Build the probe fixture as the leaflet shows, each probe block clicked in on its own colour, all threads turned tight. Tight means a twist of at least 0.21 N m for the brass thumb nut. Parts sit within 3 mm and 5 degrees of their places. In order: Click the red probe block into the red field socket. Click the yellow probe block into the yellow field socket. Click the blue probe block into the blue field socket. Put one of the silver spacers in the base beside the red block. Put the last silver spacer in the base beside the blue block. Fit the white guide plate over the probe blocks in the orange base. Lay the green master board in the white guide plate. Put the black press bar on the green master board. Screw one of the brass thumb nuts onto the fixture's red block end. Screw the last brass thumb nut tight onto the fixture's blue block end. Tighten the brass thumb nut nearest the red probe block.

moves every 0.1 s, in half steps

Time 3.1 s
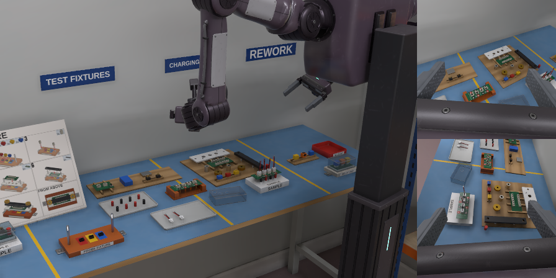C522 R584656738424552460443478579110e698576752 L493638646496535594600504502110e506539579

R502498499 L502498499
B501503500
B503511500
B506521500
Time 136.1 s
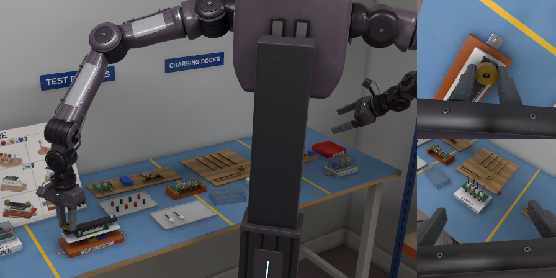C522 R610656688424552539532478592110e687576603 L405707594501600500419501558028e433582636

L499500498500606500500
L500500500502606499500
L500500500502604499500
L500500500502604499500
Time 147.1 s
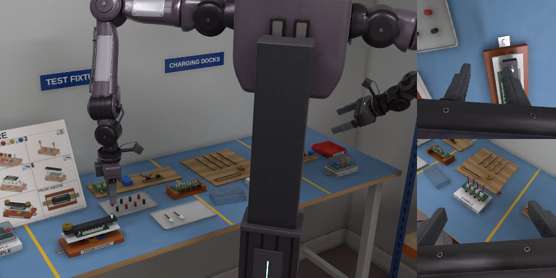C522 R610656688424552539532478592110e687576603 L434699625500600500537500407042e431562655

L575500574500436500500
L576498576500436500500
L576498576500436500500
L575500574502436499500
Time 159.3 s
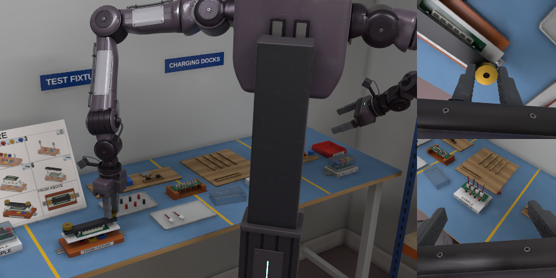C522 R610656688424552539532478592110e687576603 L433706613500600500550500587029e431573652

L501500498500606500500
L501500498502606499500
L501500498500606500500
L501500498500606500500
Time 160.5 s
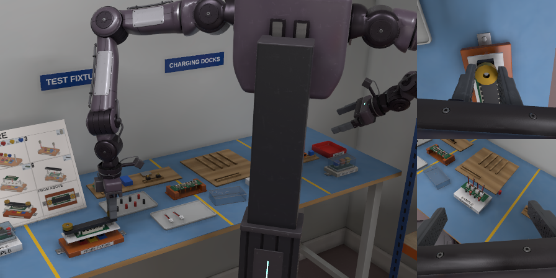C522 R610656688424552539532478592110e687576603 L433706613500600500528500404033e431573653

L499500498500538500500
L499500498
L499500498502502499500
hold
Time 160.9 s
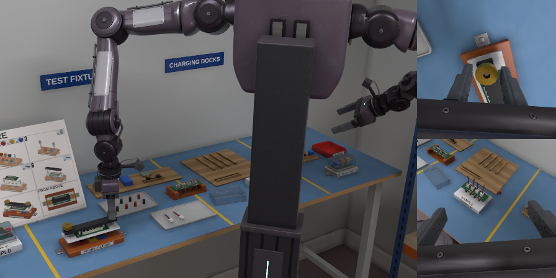C522 R610656688424552539532478592110e687576603 L433706613500600501517501401037e431574653

hold
hold
L501498498500472500500
L501500498500442500500
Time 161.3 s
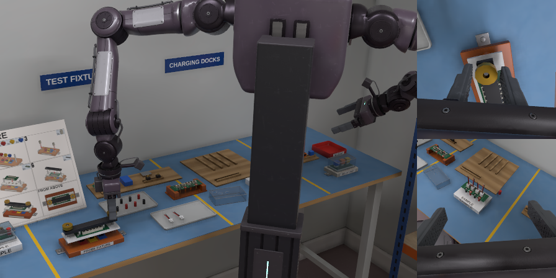C522 R610656688424552539532478592110e687576603 L433706612500600501531501405037e431574653

L499500498500418500500
L500500500500402500500
L500498500500396500500
L501498498500396500500
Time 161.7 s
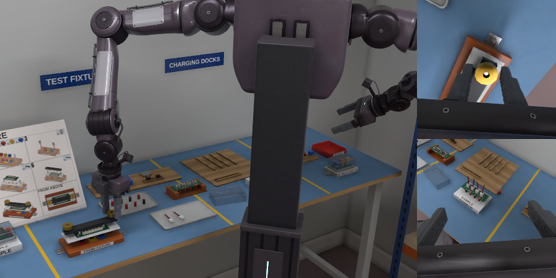C522 R610656688424552539532478592110e687576603 L433706612500600500587500451037e431574653

L501500498500394500500
L501500498500394500500
L499500498500394500500
L500500500500394500500
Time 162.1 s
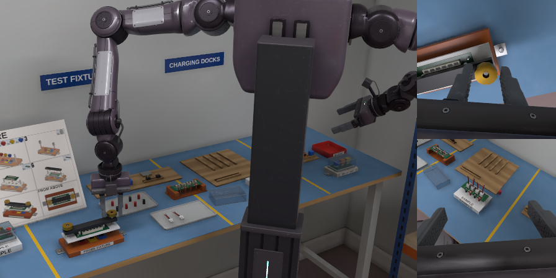C522 R610656688424552539532478592110e687576603 L433706613500600500595500530037e431573652

L499500498500394500500
L501498498500396500500
L501498498500396500500
L499500498502396499500
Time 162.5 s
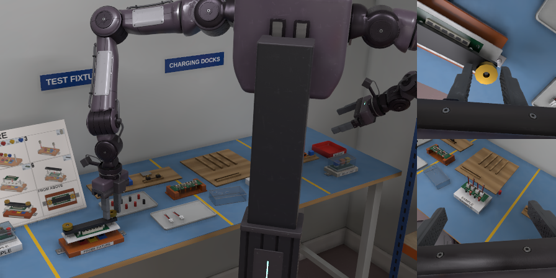C522 R610656688424552539532478592110e687576603 L433706613500600500545500589037e431573652

L499500498502394499500
L501500498500394500500
L502500499499394498500
L500498500499394498500
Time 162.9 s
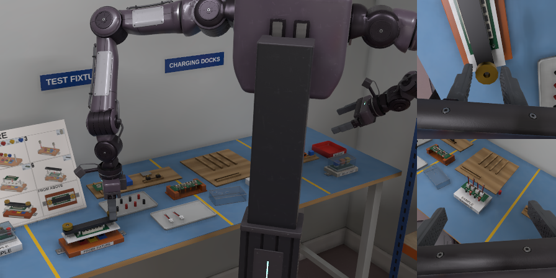C522 R610656688424552539532478592110e687576603 L433706613500600501466500594037e431573652

L499498498500394500500
L501500498500396500500
L501500498500396500500
L499500498500394500500
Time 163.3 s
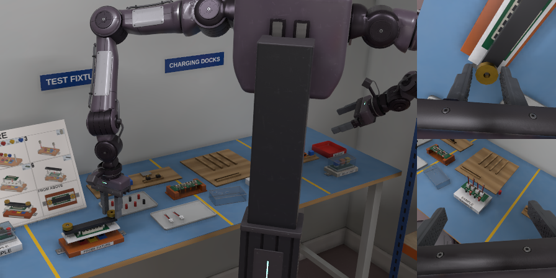C522 R610656688424552539532478592110e687576603 L433706613500600501409500541037e431573652

L499500498500394500500
L501500498499394498500
L502498499499394498500
L499498498500396500500
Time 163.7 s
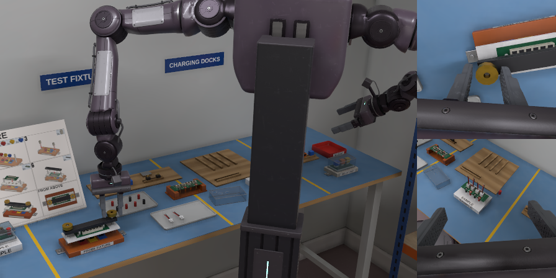C522 R610656688424552539532478592110e687576603 L433706613500600500408500461037e431573651

L499500498500396500500
L502500499500400500482
L501498498500422500500
L499500498502452499500
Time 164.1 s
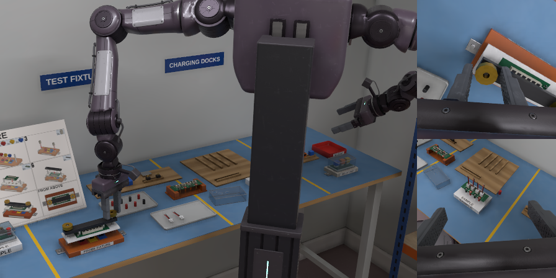C522 R610656688424552539532478592110e687576603 L433706612500600500450500413031e431572651

L500500500502490499500
L501500498500524500500
L501500498500562500500
L501500498500592500500
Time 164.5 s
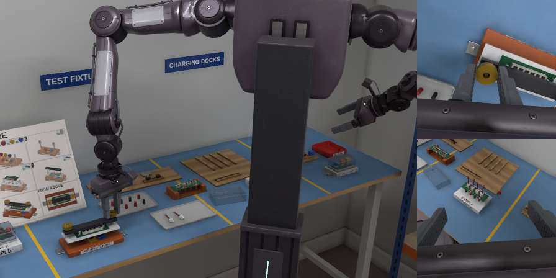C522 R610656688424552539532478592110e687576603 L433706613500600500427500431029e431573651

L501500498501604502500
L501500498501606502500
L501500498500608500500
L501500498500608500500
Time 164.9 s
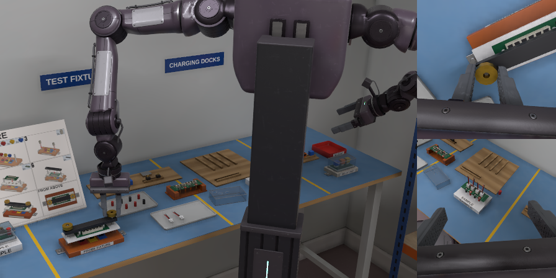C522 R610656688424552539532478592110e687576603 L433706613500600500400500506029e431573651

L501500498501606502500
L502500499501606502500
L502500499501608502500
L502500499501608502500e502504508
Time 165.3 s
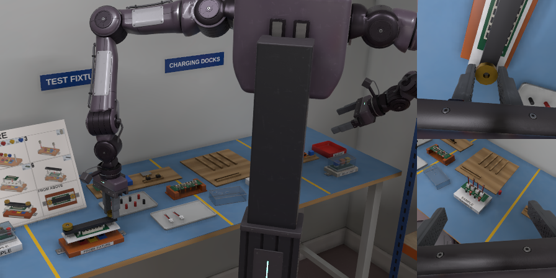C522 R610656688424552539532478592110e687576603 L433706613500600500436500577029e431573651

L502500499501606502500
L501500498502606501500
L501500498502608499500
L501500498500608500500
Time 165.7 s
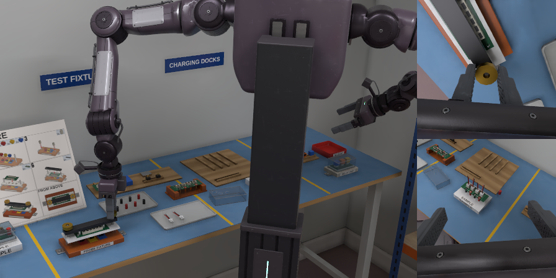C522 R610656688424552539532478592110e687576603 L433706613500600500513500599029e431573652

L501500498500606500500
L501500498502606499500
L501500498502608499500
L501500498500608500500
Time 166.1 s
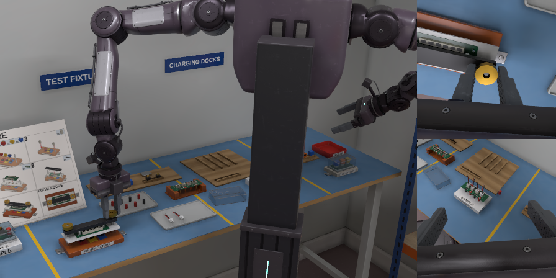C522 R610656688424552539532478592110e687576603 L433706613500600500581500558029e431573652

L501500498500606500500
L501500498502606499500
L501500498502608499500
L501500498500608500500
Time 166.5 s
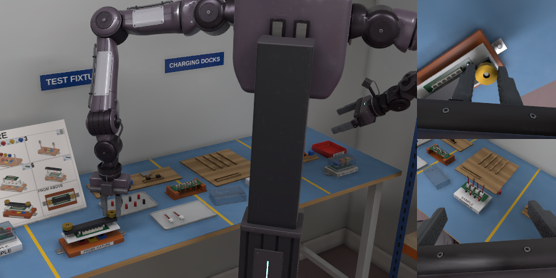C522 R610656688424552539532478592110e687576603 L433706613500600500598500480029e431574652

L501500498500606500500
L501500498500606500500
L501500498500608500500
L501500498500604500510
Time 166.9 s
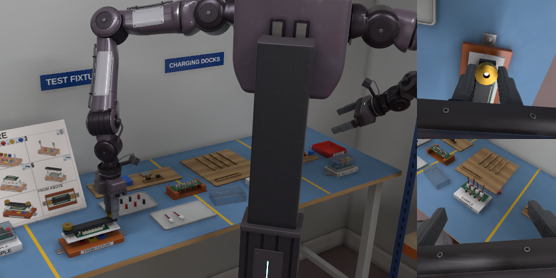C522 R610656688424552539532478592110e687576603 L433706613500600500553500415029e431574653

L501500498500590500508
L501500498500568500500
L499500498502538501500
hold
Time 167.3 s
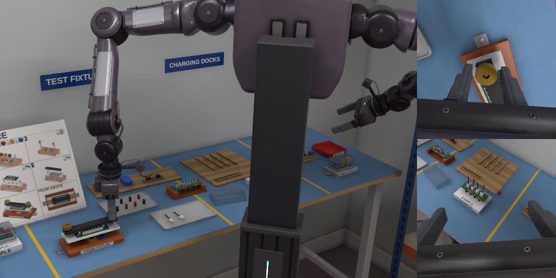C522 R610656688424552539532478592110e687576603 L433706612500600501513501401037e431574652

L499498498500502500500
hold
L500500500
hold
hold
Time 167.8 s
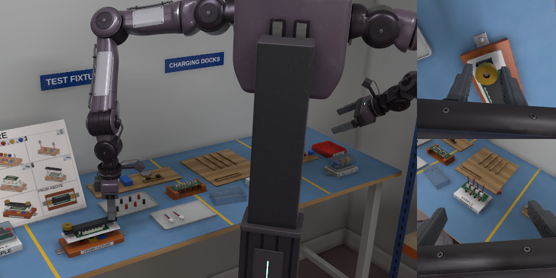C522 R610656688424552539532478592110e687576603 L433706613500600500513500401037e431574653

hold
L501500498500472500500
L501500498500442500500
L499498498500418500500
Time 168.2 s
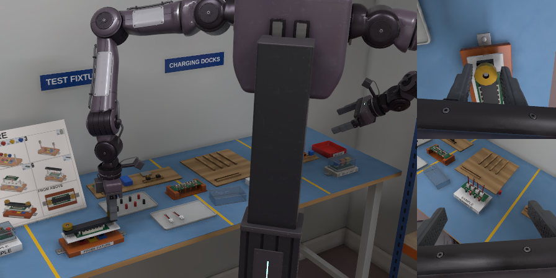C522 R610656688424552539532478592110e687576603 L433707612500600500541500409037e431574652

L499498498500402500500
L499500498500396500500
L501500498500396500500
L501500498500394500500
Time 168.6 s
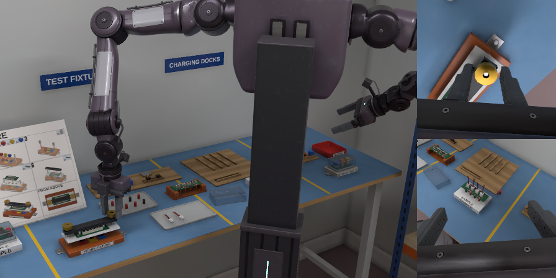C522 R610656688424552539532478592110e687576603 L433706612500600500594500466037e431574652

L499498498500394500500
L500498500502394499500
L501500498502396499500
L501500498500396500500
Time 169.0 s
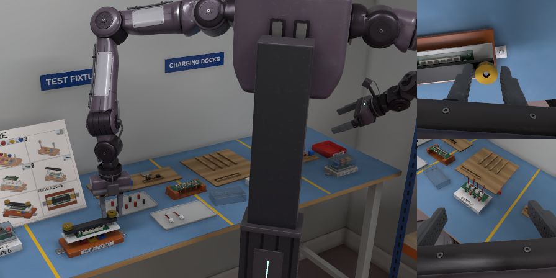C522 R610656688424552539532478592110e687576603 L433706612500600501590500544037e431574652

L500500500500394500500
L499500498500394500500
L499500498499396498500
L501498498499396498500
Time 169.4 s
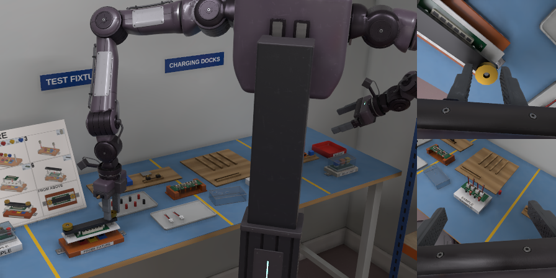C522 R610656688424552539532478592110e687576603 L433706613500600500530500595037e431573652

L501498498500394500500
L501500498500394500500
L499500498500394500500
L500500500500396500500
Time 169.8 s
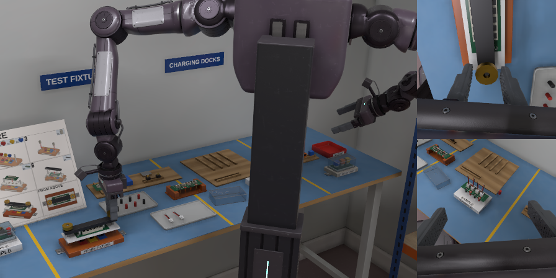C522 R610656688424552539532478592110e687576603 L433706613500600500451500587037e431573651

L499498498500396500500
L501498498500394500500
L502500499500394500500
L499500498500396500500
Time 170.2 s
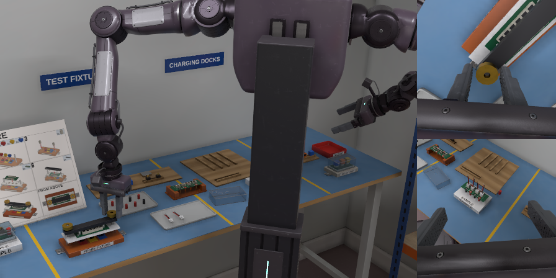C522 R610656688424552539532478592110e687576603 L433706613500600500403500525037e431573651

L499500498500394500500
L499500498501394498500
L501498498501394498500
L502498499500394500500e502502506
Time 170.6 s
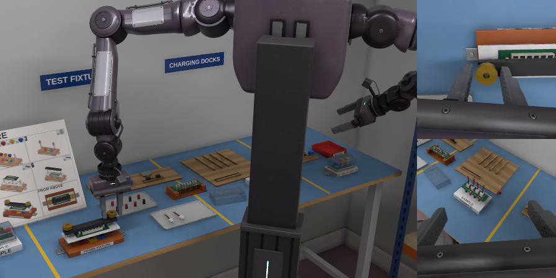C522 R610656688424552539532478592110e687576603 L433706612500600501415501447037e431573651

L500500500500400500482
L500500500500424500500
L500498494500454500500
L501500498500488500500
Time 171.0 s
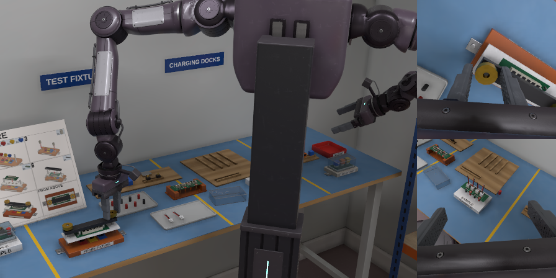C522 R610656688424552539532478592110e687576603 L433706612500600501450500414030e431573651

L501500498500522500500
L499500498500562500500
L499500498500592500500
L500500500500604500500
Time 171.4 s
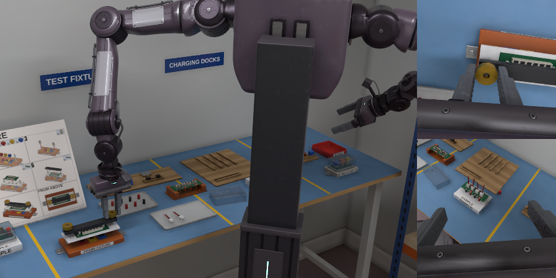C522 R610656688424552539532478592110e687576603 L433706612500600500413500450028e431573651

L500500500500606500500
L500500500501606502500
L502500499501606502500
L502500499501606502500
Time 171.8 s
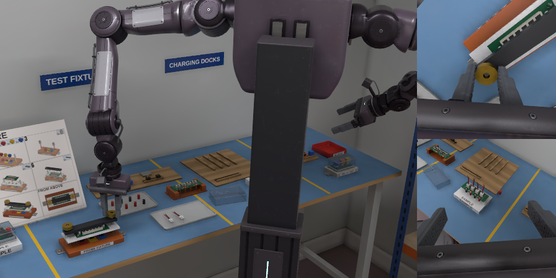C522 R610656688424552539532478592110e687576603 L433706612500600500404500529028e431573652

L502500499501606502500
L502500499501606502500
L502500499501606502500
L502500499502606499500
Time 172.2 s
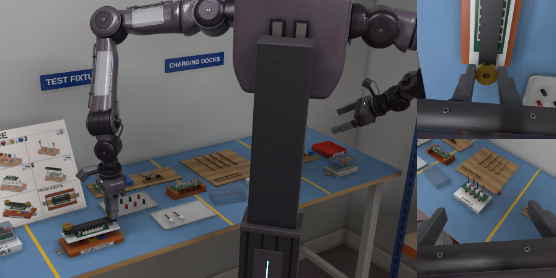C522 R610656688424552539532478592110e687576603 L433706612500600500455500589028e431573652

L502500499502606499500
L502500499501606502500
L502500499501606502500
L501500498502606499500
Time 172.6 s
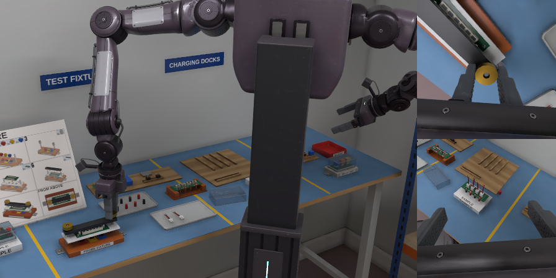C522 R610656688424552539532478592110e687576603 L433706613500600500534500594028e431573652

L503500497502606499500
L501500498500606500500
L501500498500606500500
L501500498500606500500
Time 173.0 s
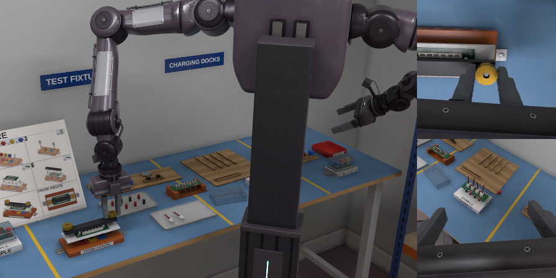C522 R610656688424552539532478592110e687576603 L433707613500600500592500540028e431573652

L501500498500606500500
L501500498500606500500
L501500498500606500500
L501500498500606500500
